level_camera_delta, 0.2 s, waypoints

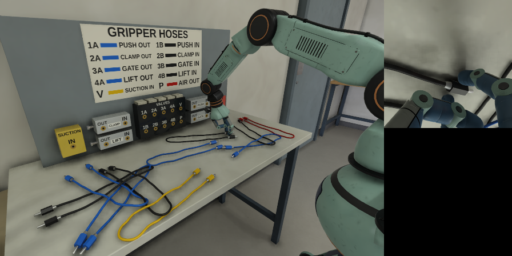R 164 400 932, 32 95 5, 93 -32 16, 33, tips 0 28 102, 19 12 147, -20 11 146. Base. Camera 413, 0 37 93, 100 1 0

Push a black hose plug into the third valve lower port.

R500500500500500500499t500500500i501500500m500500501
